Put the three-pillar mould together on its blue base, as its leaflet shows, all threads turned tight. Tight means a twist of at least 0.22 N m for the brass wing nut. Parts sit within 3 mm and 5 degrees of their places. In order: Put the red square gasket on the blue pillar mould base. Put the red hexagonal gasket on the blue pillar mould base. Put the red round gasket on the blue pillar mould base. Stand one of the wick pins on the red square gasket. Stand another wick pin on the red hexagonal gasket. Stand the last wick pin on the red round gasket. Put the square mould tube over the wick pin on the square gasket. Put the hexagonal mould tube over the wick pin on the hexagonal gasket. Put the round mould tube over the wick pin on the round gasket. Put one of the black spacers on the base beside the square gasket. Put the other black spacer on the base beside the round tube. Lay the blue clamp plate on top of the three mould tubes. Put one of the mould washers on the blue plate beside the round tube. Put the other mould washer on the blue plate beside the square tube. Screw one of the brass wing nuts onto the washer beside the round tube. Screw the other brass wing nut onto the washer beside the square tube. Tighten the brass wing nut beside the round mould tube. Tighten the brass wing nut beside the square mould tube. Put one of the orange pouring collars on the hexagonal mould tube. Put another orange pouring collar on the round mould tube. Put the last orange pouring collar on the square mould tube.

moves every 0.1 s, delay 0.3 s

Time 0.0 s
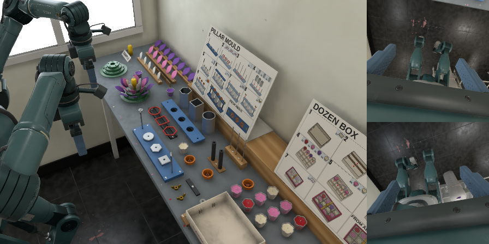C542 R426655410500600501541501409110e424614335 L419656482500600500541500409110e358613523

hold
B502499500
B507495501
B513490502
B520484503
B526480504
B532476505
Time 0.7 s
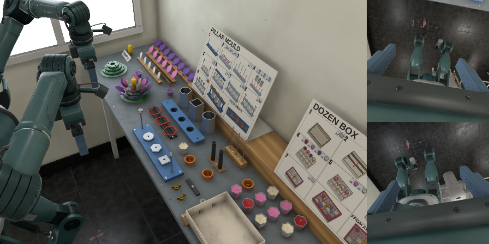C542 R428655409500600501541501409110e425614335 L421656482500600500541500409110e359613523

B537472506
B541468506
B544466507
B547465507
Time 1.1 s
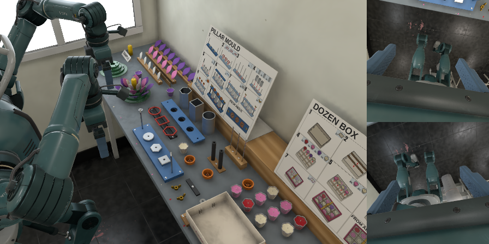C542 R443655407500600501543501409110e439614333 L435656480500600500542500409110e371613520

B549464508
B549463508
B548463508
B546464507
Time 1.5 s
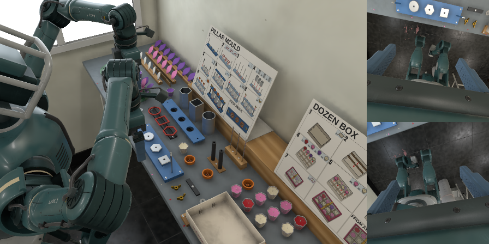C542 R467655404500600501544501410110e463614330 L457656476500600500544500410110e391613516

B545466506
B542469506
B537472506
B532475505
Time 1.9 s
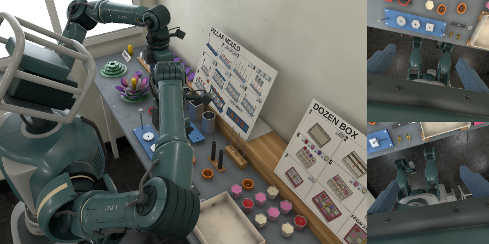C542 R493655401500600501546501411110e491614327 L481656473500600500546500411110e415613511

B527479504
B522484504
B515489503
B508494501
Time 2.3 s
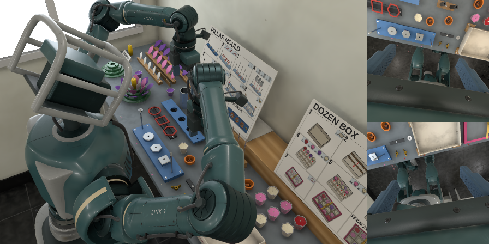C542 R512655399500600501548501412110e513614325 L499656471500600500548500412110e433613508

hold
hold
hold
hold
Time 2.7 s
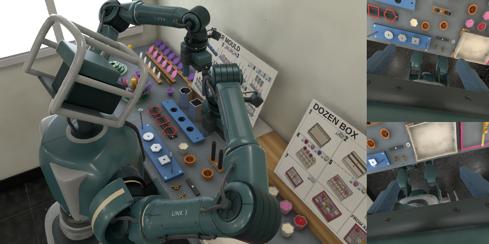C542 R519655399500600501548501412110e522614324 L506656471500600500548500412110e441613507

hold
R504500497500503500500 L497500504500497500500
R509500492500507500500 L494500510500492500492
R518500485500514500500 L488500520500485500500
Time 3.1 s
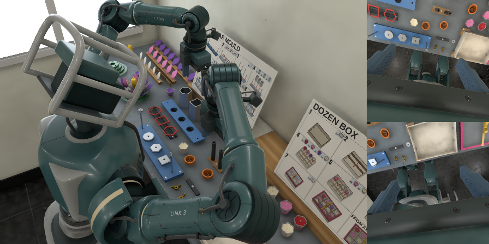C542 R519655399500600501548501412110e522614324 L505656471500600500548500412110e441613507

R527501478500521500500 L483500529500478500487
R536505471500528500500e497515476 L477500539500470500500e467504514
R542510465500532500500e496518474 L473500546500465500491e462506514
R546520462500535500500e498524473 L471503550500462500500e461511515
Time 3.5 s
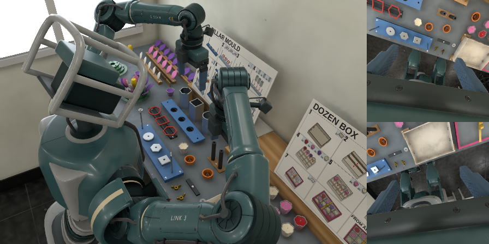C542 R524655394500600501534501406110e522616321 L502656477500600500562500421098e437614509

R547530461499537499500e500528475 L471509551500461500490e462515515
R547538462499536500500e504535477 L471520550500462501500e463520515
R545542464499534500500e504537480 L470530550500462501491e464526515
R538543469499529499500e501530484 L471538549500463501500e466530514
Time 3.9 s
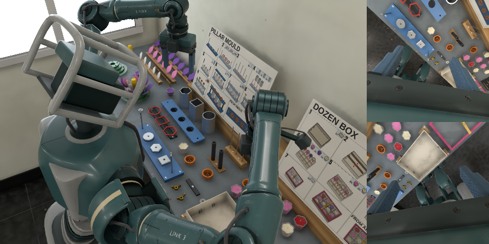C542 R540660381500600502493502400110e521624310 L492656494500600500590500457084e422617516

R529542476499523499500 L473543547501465500494
R519539485500515499500 L478544539501470500500e475537512
R512535491500509499500e501519494 L482545530500477500500
R506525496e501514496 L489544519500486500500
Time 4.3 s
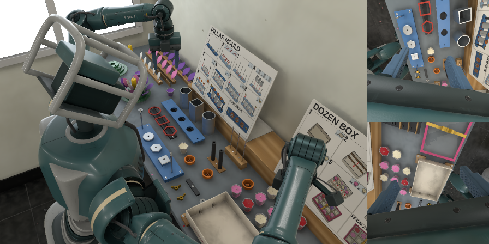C542 R560679364500600501443501418110e522638302 L478671518500600500598501518062e406628523

R502515498 L494545510501492500500e493524505
R500506500 L498544504e497524505
L499544501e498521504
L500544500500500500500e500517503
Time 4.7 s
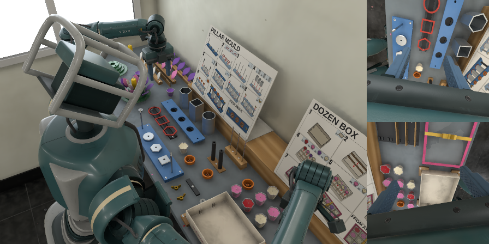C542 R564692361501600501434501425110e522646299 L471690529500600500589500546060e397642526

L501544500e501516503
L501545500e501512502
L500544500
L500540500
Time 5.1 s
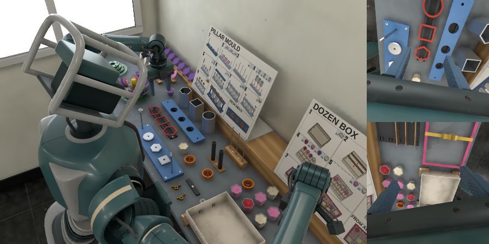C542 R564693361501600501434501425110e522646299 L471707530499600500588500548060e396651528

R500500500 L500536500e504510502
L500526500e504510502
L500516500e503506501
L500507500
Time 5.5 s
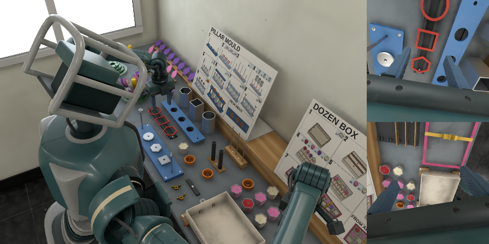C542 R564693361501600501434501425110e522646299 L471727530499600500588500548060e398655529

hold
hold
hold
hold
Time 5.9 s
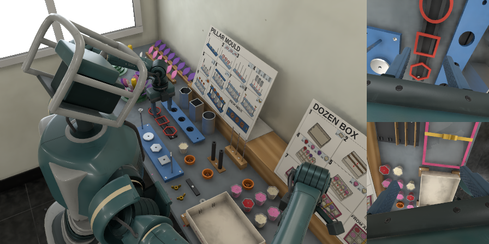C542 R564693361501600501434501425110e522646299 L471734530499600500588500548060e399658530

L499506500
L499512500
L498520500
L498523499
L498519499
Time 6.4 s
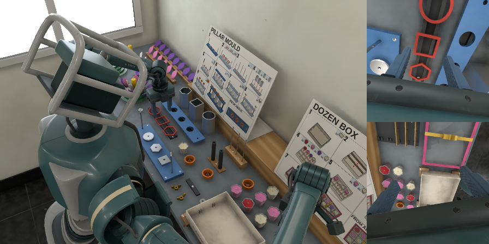C542 R564693361501600501434501425110e522646299 L470735530500600500588500548060e399658530

L499512499
L500508500
L500507500
L500505500
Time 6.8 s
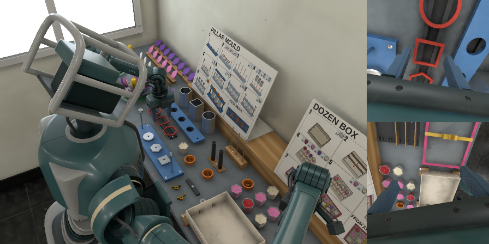C542 R564693361501600501434501425110e522646299 L470743530499600500588500548060e400660530

hold
hold
L500500500500500500460
L500500500500500500460
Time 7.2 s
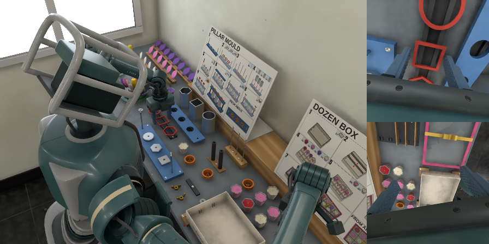C542 R564693361501600501434501425110e522646299 L470746529500600500588500548060e401661530

L500500500500500500460
L500499500500500500490
L500499500500500500490
L500500500500500500490
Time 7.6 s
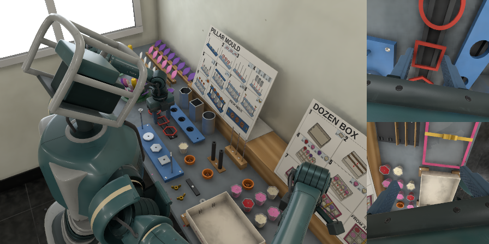C542 R564693361501600501434501425110e522646299 L470746529500600500588500548050e401661530

hold
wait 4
L500494500
L500487499500501500500
L501477495500504500500
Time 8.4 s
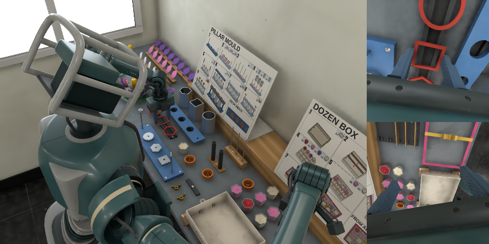C542 R564693361501600501434501425110e522646299 L470746529499600500588500548050e401661530

L501472489500508500500
L502477480500515500500
L503487471499521501500
L505494461500528501500
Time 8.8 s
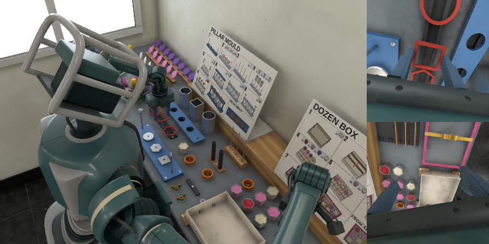C542 R564693361501600501434501425110e522646299 L470739528500600501590500544050e399660530

L505498454500534500500
L504500451500537500500
L505501450499537500500
L506501449499537500500
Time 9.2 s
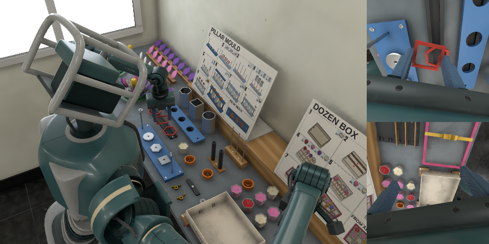C542 R564693361501600501434501425110e522646299 L471733517499600500599501517050e401658530

L505500450500537500500e537494500
L505500451500536500500e542491498
L505500453499535500500
L504501458499530500500
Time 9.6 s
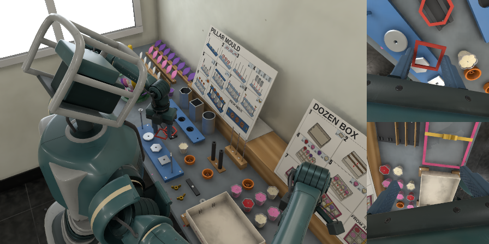C542 R564693361501600501434501425110e522646299 L474734492500600500590501456050e411657531

L503504466499524500500
L503507477500517500500
L502508487500510500500
L501505494500505500500
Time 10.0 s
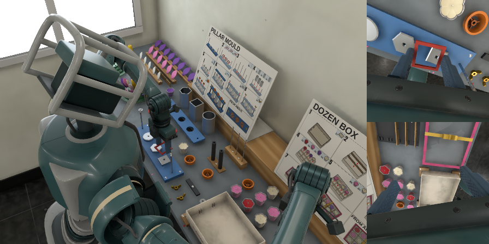C542 R564693361501600501434501425110e522646299 L475734473500600500559500419050e429655529

hold
hold
hold
hold
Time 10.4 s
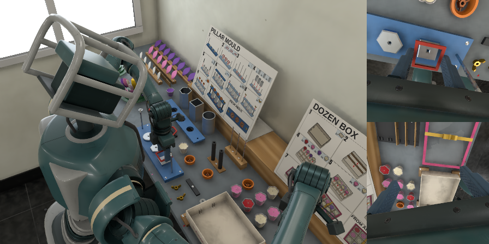C542 R564693361501600501434501425110e522646299 L476736468500600500547500412050e437656527

L500505500499499500500
L500510500
L500512501
L500510501
L500508500
L500507500
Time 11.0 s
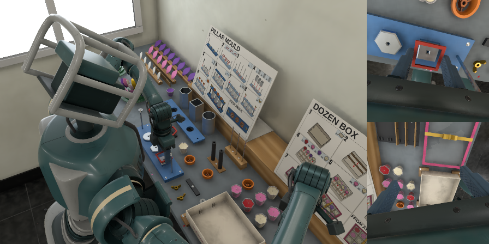C542 R564693361501600501434501425110e522646299 L476738468500600499548500412050e437657527

L500507500
L500507500
L500506500
L500505500
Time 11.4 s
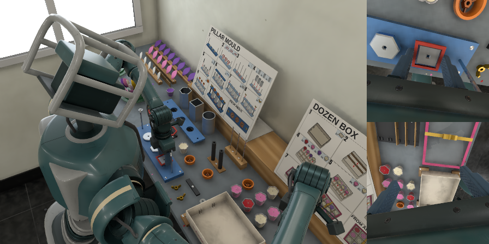C542 R564693361501600501434501425110e522646299 L476742468500600499548500412050e438660527

hold
hold
L500501500500500500510
L500501500500500500508
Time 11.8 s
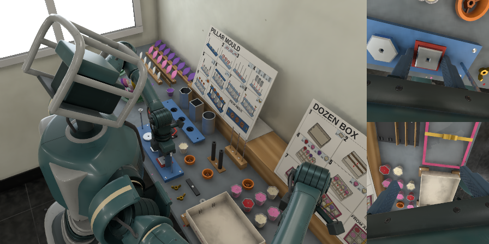C542 R564693361501600501434501425110e522646299 L476745468500600499548500412050e439661527

hold
hold
hold
hold
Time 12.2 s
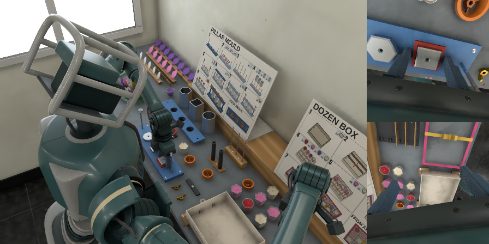C542 R564693361501600501434501425110e522646299 L476745468500600500548500412058e439661527

L500494500
L500486500
L500477500e494486501
L500473502500499500500e492483501
L501479509500496500500e487486503
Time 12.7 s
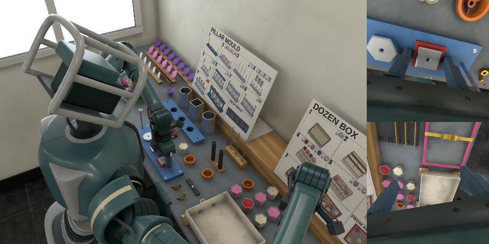C542 R564693361501600501434501425110e522646299 L476744468500600500548500412058e439661527

L501490519500493500506
L502497534500489500500
L503500548500484500500
L505500559500480500500
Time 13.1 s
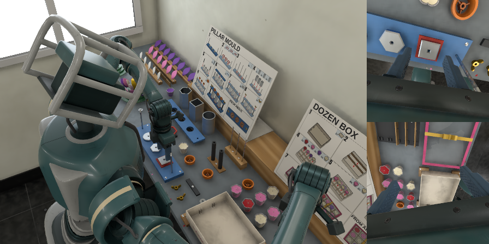C542 R564693361501600501434501425110e522646299 L476734470500600500550500413058e435655528

L505500563501479500500
L504500558501480500500
L504500549501483500500
L503500534501489500500
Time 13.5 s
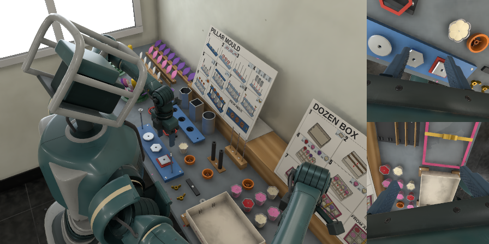C542 R564693361501600501434501425110e522646299 L478734489500600499568500427064e419656531

L502500521500493500500
L501500509
hold
L500500500
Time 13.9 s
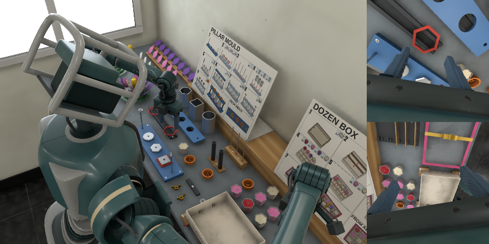C542 R564693361501600501434501425110e522646299 L479734509500600500583500444064e411657531

hold
L500501500
L500504500
L500509499
L500516500501500501500e508499500
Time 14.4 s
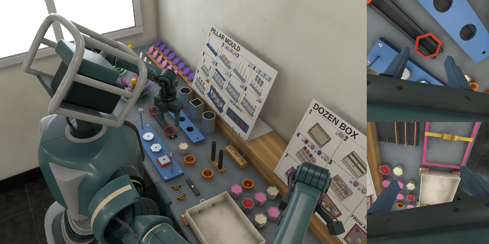C542 R564693361501600501434501425110e522646299 L480734513500600500585500448064e410658531

L500521500e510502500
L500520500
L499517500
L500512500
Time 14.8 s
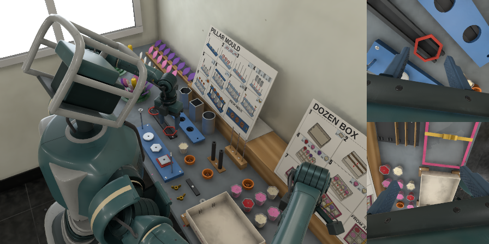C542 R564693361501600501434501425110e522646299 L479739512499600501585501448064e412658531

L500508500
hold
L500501500
L500500500500500500460
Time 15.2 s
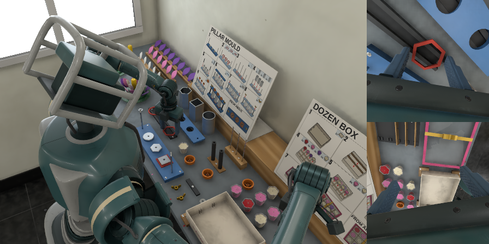C542 R564693361501600501434501425110e522647299 L479745512499600501585501448064e414660531

L500500500500500500460
L500500500500500500460
L500500500500500500460
L500500500500500500490
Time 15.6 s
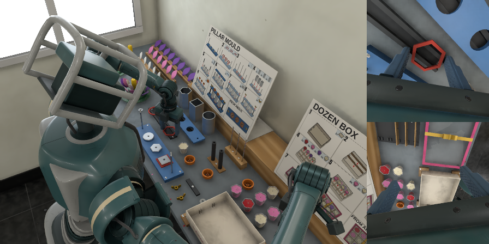C542 R564693361501600501434501425110e522647299 L479746512499600501585501448059e414660531

L500500500500500500490
L500500500500500500490
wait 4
L500494500
L500486499
L498477496500496500500
L496472492500491500500
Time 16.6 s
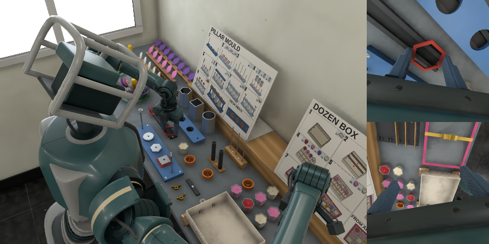C542 R564693361501600501434501425110e522647299 L479746512499600501585501448054e414660531

L494477486500484500500
L491487479500478500500
L488495473500471500500e497498500
L486498468500466500500e500498500
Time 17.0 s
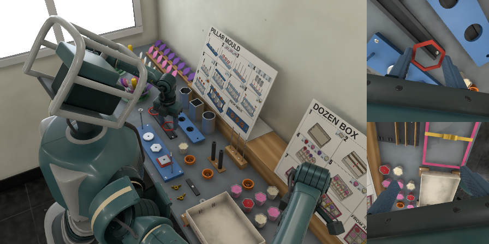C542 R564693361501600501434501425110e522647299 L478736510500600501590501456054e411658531

L485500466499463500500e502498500
L485501467499463500500
L487502471500468500500
L489504476500474500500
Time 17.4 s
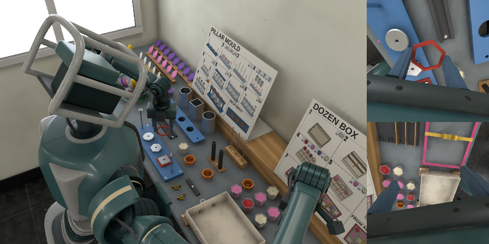C542 R564693361501600501434501425110e522646299 L473733498499600501600501499054e410657531

L493507484499482500500
L496508490499489500500
L498506495
hold
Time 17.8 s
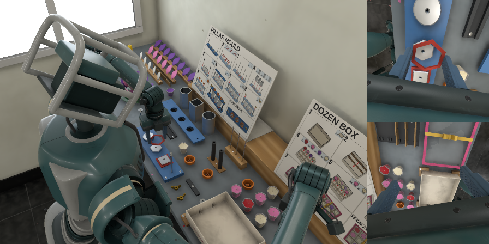C542 R564693361501600501434501425110e522646299 L468735486500600501591500541054e412658531

hold
hold
L499505500500499500500
L499509501
L499511501
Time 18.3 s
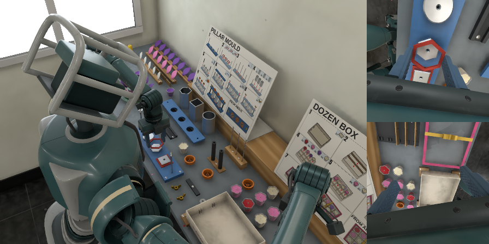C542 R564693361501600501434501425110e522646299 L467737485500600500588500547054e413659531

L500510500
L500508500
L500507500
L500507500
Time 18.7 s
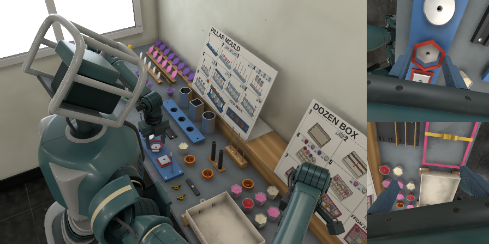C542 R564693361501600501434501425110e522646299 L467739485499600500588501548054e413660531

L500507500
L500506500
L500505500
hold
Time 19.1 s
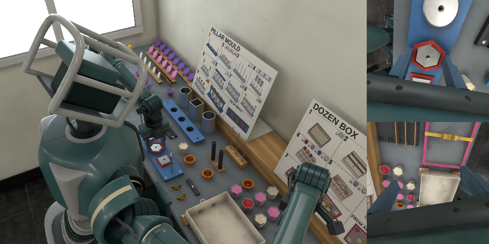C542 R564693361501600501434501425110e522646299 L467743485499600500588500548054e414661531

hold
L500501500500500500510
L500501500501500500508
hold
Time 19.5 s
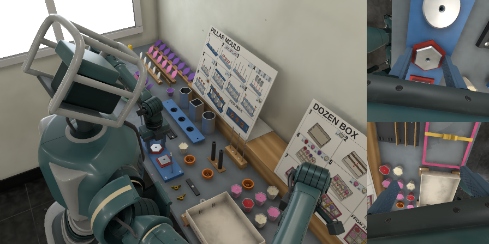C542 R564693361501600501434501425110e522646299 L467745485499600500588501548054e415662531

hold
hold
hold
L500495500
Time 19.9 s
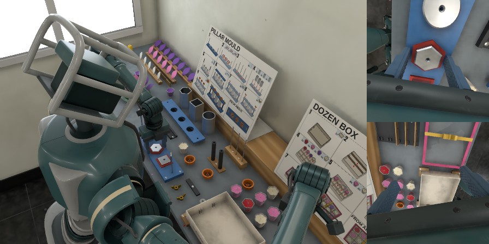C542 R564693361501600501434501425110e522646299 L467745485499600501588500548062e415662531

L500486500
L500473502499499500500e490489499
L499464506500497500500e484486499
L498466516500492500500e476489498
L497475527500486500500e470496497
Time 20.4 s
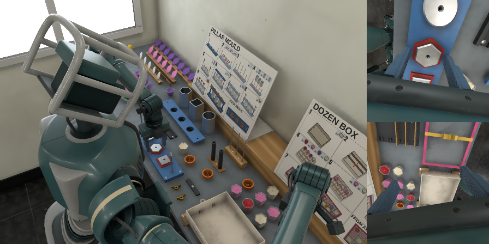C542 R564693361501600501434501425110e522646299 L467741485499600501588500548062e414661531

L496486542500479500500e465502495
L494495554500474500506e465506493
L493500562500470500500
L493501566500468500500
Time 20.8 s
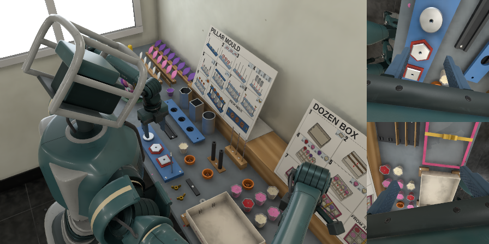C542 R564693361501600501434501425110e522646299 L466728494500600500579500561062e404657531

L493501567500468500500
L493501565501469500500
L494506557501472501500
L495513547501477501500
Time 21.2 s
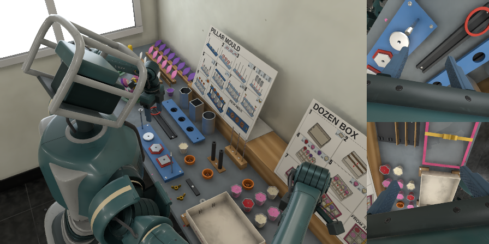C542 R564693361501600501434501425110e522646299 L464728517500600500550500587068e391660528

L497515532501484500500
L499513520501491500500
L500508509501496500500
hold
